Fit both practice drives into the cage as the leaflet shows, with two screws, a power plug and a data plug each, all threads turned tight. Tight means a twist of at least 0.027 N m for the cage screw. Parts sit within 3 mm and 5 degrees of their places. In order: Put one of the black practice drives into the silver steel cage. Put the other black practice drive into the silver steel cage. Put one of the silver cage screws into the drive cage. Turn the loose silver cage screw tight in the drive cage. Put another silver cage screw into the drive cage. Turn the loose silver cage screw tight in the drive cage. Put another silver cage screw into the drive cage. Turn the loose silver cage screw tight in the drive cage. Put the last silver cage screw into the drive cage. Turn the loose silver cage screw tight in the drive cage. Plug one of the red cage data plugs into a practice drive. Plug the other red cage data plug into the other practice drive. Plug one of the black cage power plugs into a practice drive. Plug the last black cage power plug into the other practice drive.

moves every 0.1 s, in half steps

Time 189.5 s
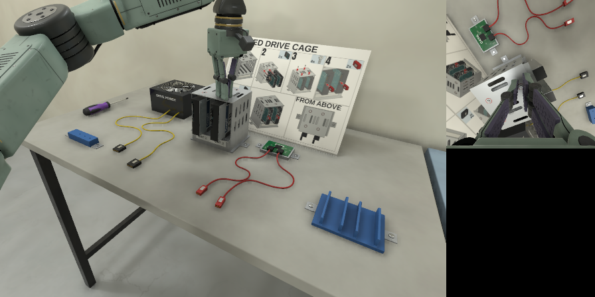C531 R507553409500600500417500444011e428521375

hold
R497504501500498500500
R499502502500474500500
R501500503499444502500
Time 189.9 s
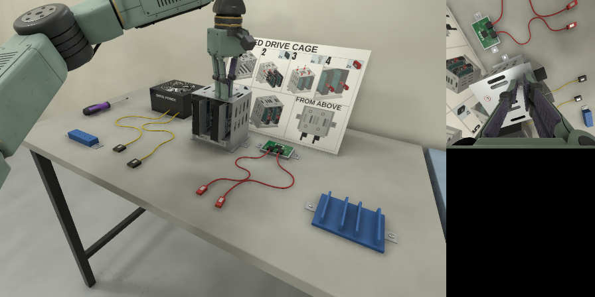C531 R506553410500600500425500434012e428521375

R503500504499414502500
R503498504500396500500
R502498505500388500500
R501500507500384500500
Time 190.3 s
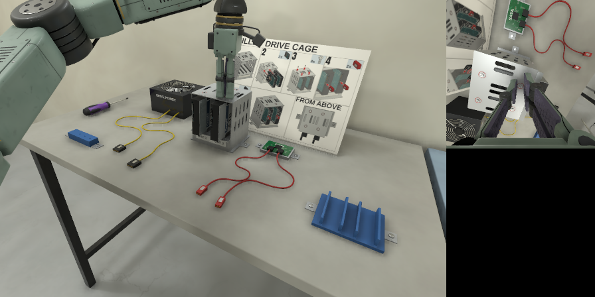C531 R507553411500600499488499401012e429518374

R501502507500388500500
R499500506502384501500
R496500507502386501500
R495500504500388500500
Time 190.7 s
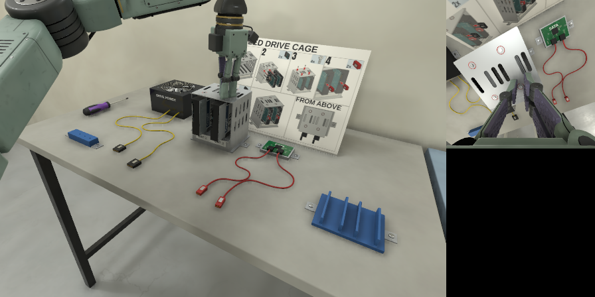C531 R507553412500600500564500423012e429515372

R495500504501386498500
R494500503500384500500
R495498502500388500500e494496499
R495500502500388500500
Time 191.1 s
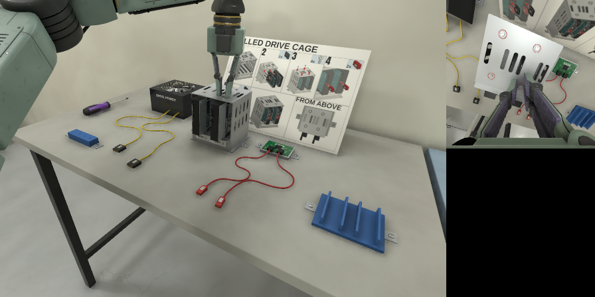C531 R506553412500600500600500494012e428511371

R494502499500386500500e493502501
R492500498500386500500e493504501
R495500497500388500500e493502501
R495500497500388500500e495502502
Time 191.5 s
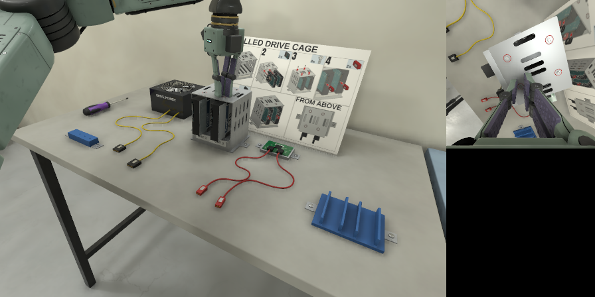C531 R504553412500600500573500569012e426512371

R497500494500384500500
R497500494500390500500
R498502495500402500500
R500506496500424500500e497492496
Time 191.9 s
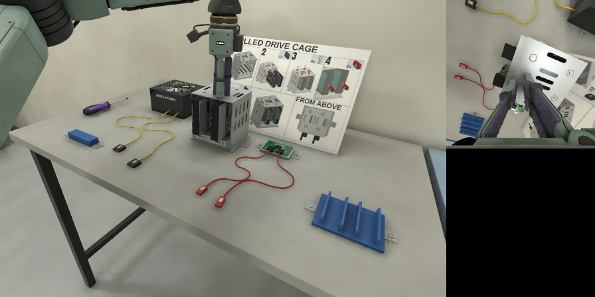C531 R504553411500600500507500600012e425509369

R501506498500454500500
hold
hold
hold
R502506501500500500495
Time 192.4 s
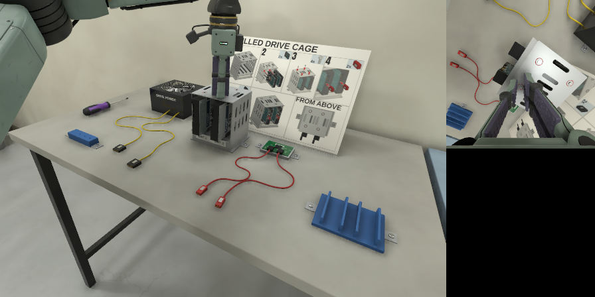C531 R504553411500600500494500600012e425509369

hold
R502506501500502500495
hold
hold
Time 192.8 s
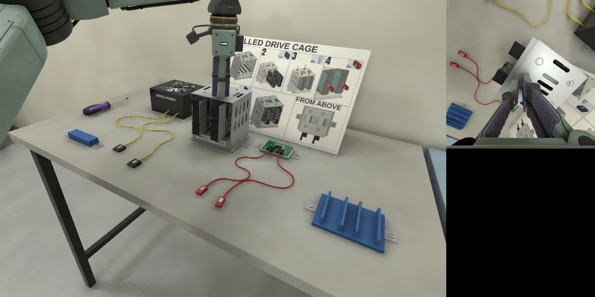C531 R504554411500600500494500600005e425509369

hold
R502504501500516500500
R503504504500544500500
R502504505500574500500
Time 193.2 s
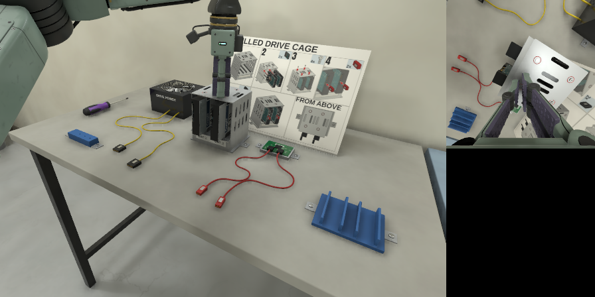C531 R504554411500600500507500600005e425509370

R503504506500598500500
R503504506500612500500
R504504505500614500500
R505504503500614500500
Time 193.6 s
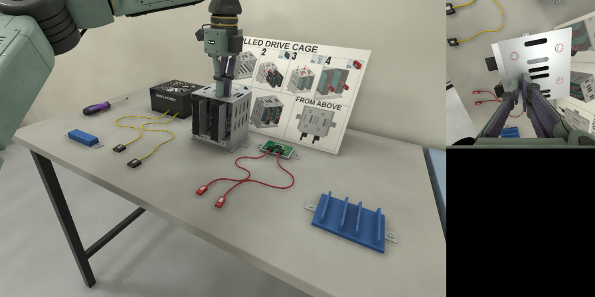C531 R504554412500600500572500570005e426514372

R505504503500618500500
R506504501500618500500
R507504499500616500500
R505504498500616500500
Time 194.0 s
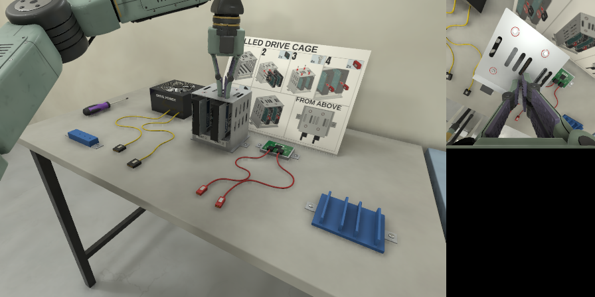C531 R506554413500600501600500496005e428517373

R506504497499618502500
R505504496499616502500
R503504495500616500500
R503504495498616499500
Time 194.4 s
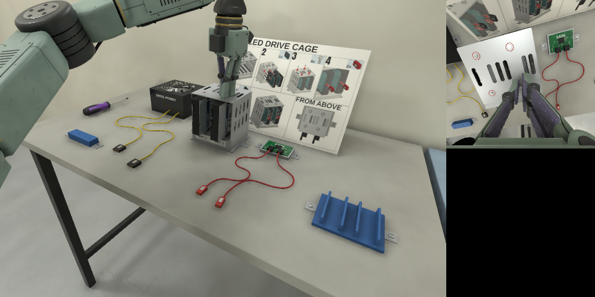C531 R507554412500600501565500424005e429520375

R501504494497616501500
R499504493499618502500
R498504495500616500500e494498499
R497504494500618500500
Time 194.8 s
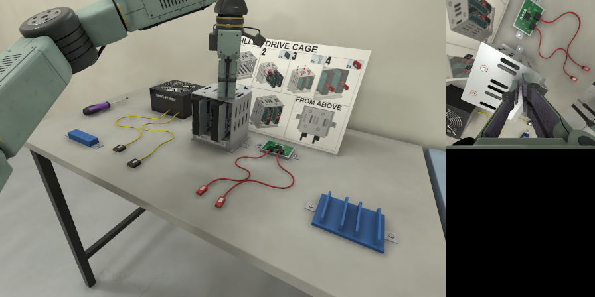C531 R507554411500600500489500401005e429522375

R496504495500616500500
R496504495499608502500
R495504497499592502500e493492496
R496504500500564500500
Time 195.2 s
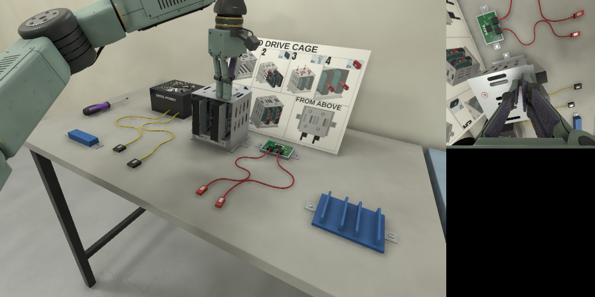C531 R507554409500600500425500433005e428522375

R497504501500534500500
hold
hold
R499504502500500500506
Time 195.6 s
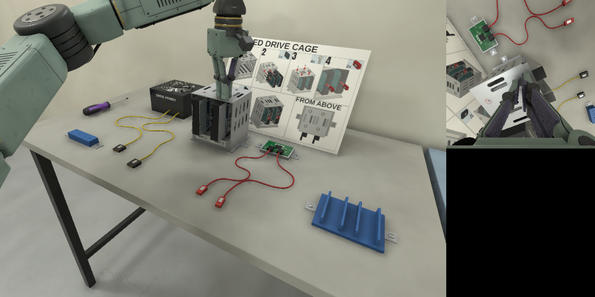C531 R507554409500600500417500445005e428521375

hold
hold
hold
R497504501499496502500
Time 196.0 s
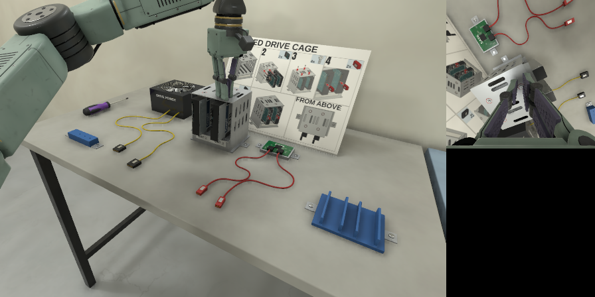C531 R507553409501600500417501445011e428521375

R499502502499472502500
R501500503500440500500
R503498504500410500500
R503498506500390500500
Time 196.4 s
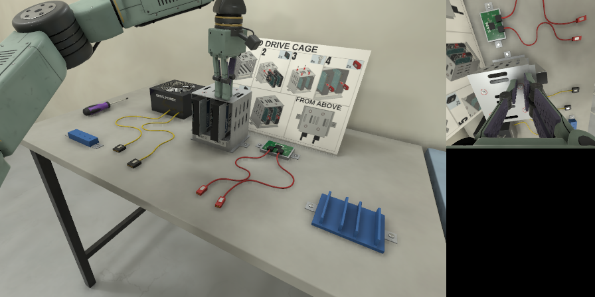C531 R507553410500600500443500418012e428520374

R503500506500380500500
R501500507500380500500
R498500508500376500500
R497500505500378500500
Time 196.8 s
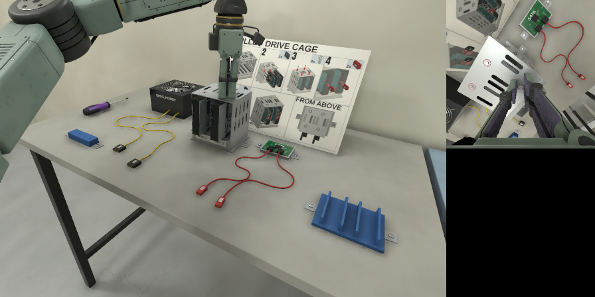C531 R507553411500600500525500403012e429516373

R497500505500378500500
R495500504500378500500
R494500503500380500500
R494500503500378500500e495492497
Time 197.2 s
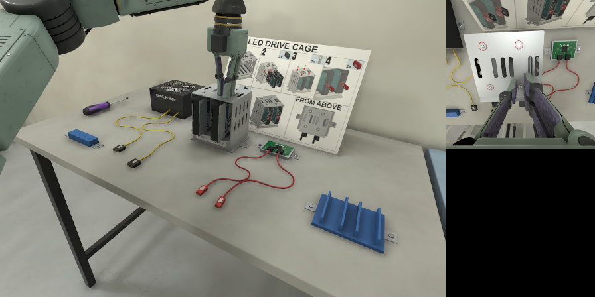C531 R506553412500600500590500456012e428512371

R493500501500378500500
R493502501500382500500e494506503
R494506499500400500500
R496514498500418500500
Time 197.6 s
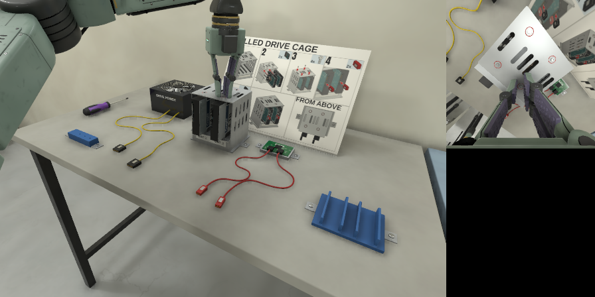C531 R505553412500600500593500536012e427512371

R498514499500452500500
R500514500499482502500
hold
hold
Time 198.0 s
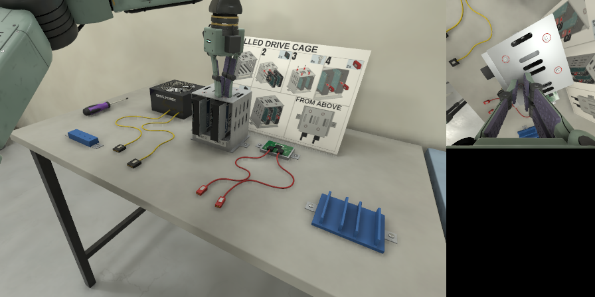C531 R504554412500600500583500555011e427511370

R502514501500502500495
hold
hold
hold
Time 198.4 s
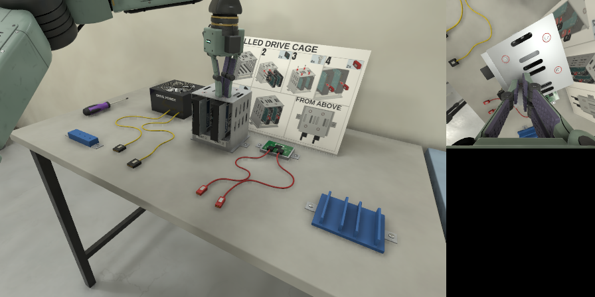C531 R505554412500600500583500555006e426511370

R500512500499506502500
R502512501500530500500
R504512502500560500500
R506512501499588502500
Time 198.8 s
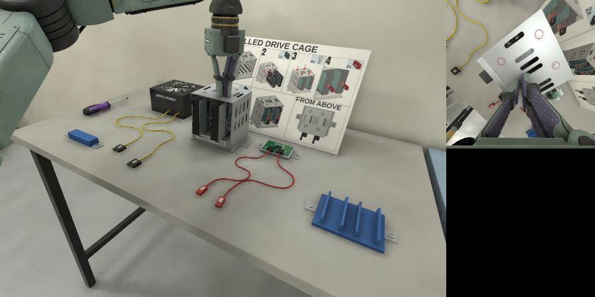C531 R505554412500600501593499538005e427512371

R506512501499608502500
R507512499500618500500
R507512499500620500500
R506512497500620500500
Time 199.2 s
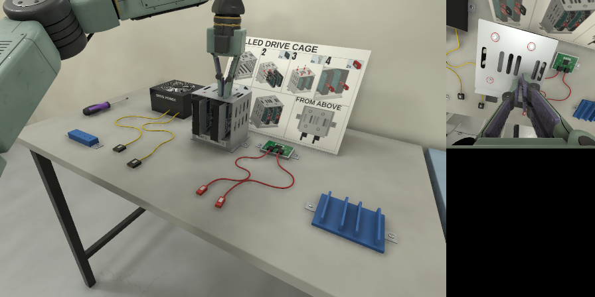C531 R506554412500600500593500462005e428516373

R506512497500620500500
R505512496500622500500
R503512495499620502500
R501512494500618500500
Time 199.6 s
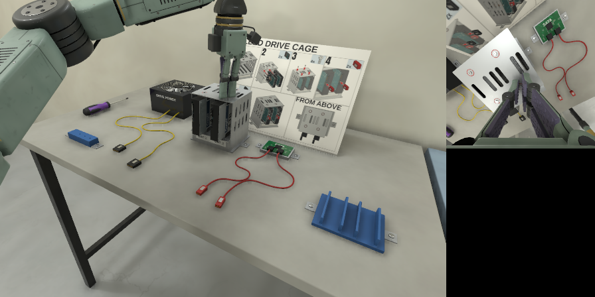C531 R507554411500600500534500406005e429519374

R500512496500616500500
R500512496500602500500
R499512497499582502500
R498512499497550501500
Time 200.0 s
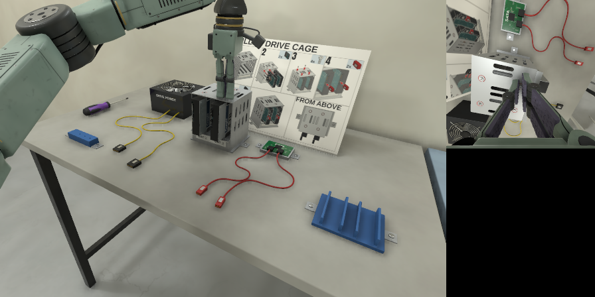C531 R507554410500600501465501406004e429522375

R500512500498522499500
R499512502500506500500
hold
R499514502499500502506
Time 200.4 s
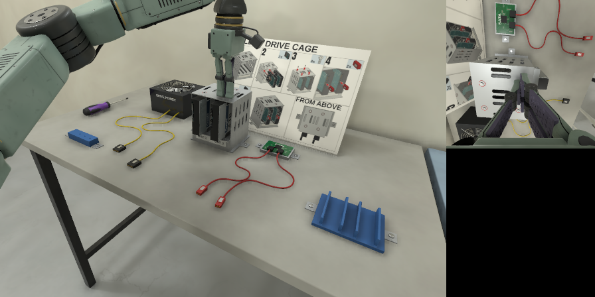C531 R507553410500600501457501410000e429522375

R499508502
R499504502
R501498503
R500492500
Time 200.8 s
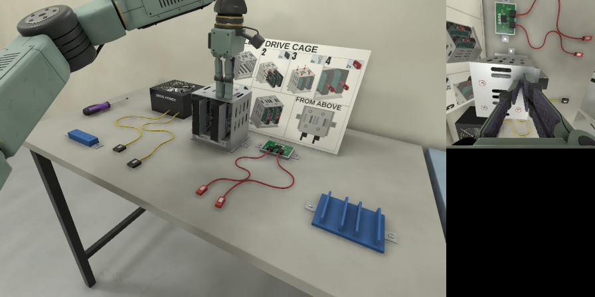C531 R507553410500600500457500410011e429522375

R500492500500502500500
hold
hold
hold
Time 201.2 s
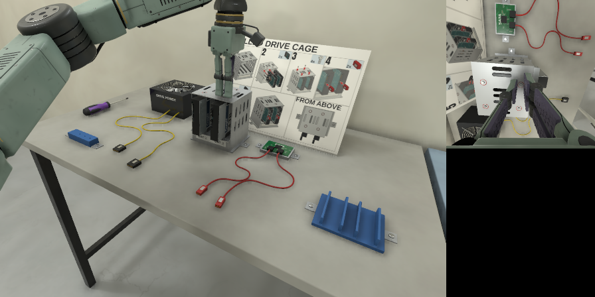C531 R507552410500600500457500410012e429521375

R502506501500472500500
R502514501500450500500e501506503
R502520501500460500500
R500520500500484500500
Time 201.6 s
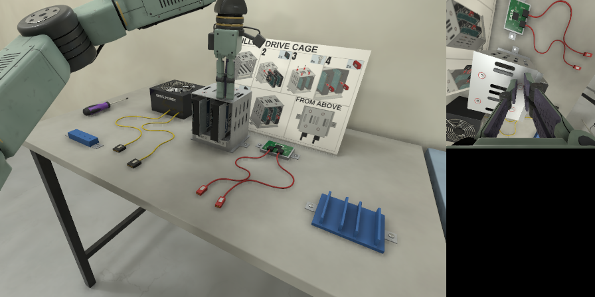C531 R507553410500600500480500402012e429522375

R501522503
R501522503
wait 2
R501522503500500500495
hold
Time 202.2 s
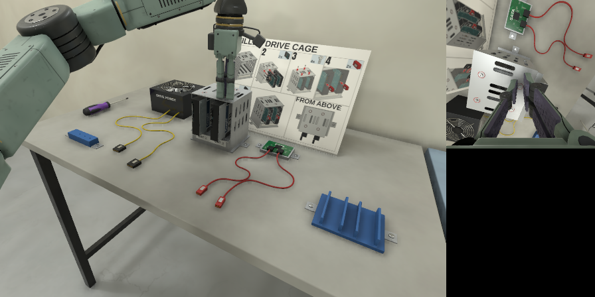C531 R507553410500600500481500402011e429522375

hold
hold
hold
hold
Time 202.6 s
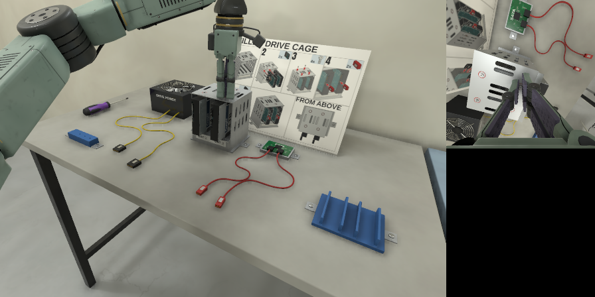C531 R507554410500600500481500402005e429522375

R500522500500510500500
R500522500497528501500
R501522498497548501500
R499522497500564500500
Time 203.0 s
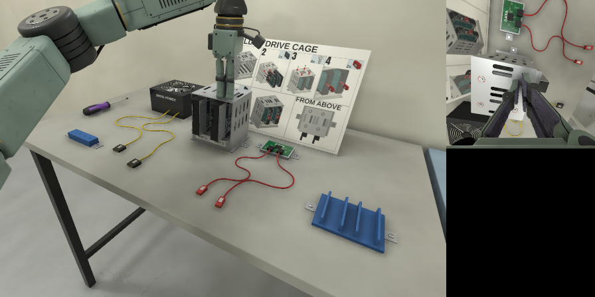C531 R507554410500600500464500407005e429522375

R499522497500568500500e488500500
R498522499497560501500e490492497
R498524499497540501500e493502501
R499524502497520501500
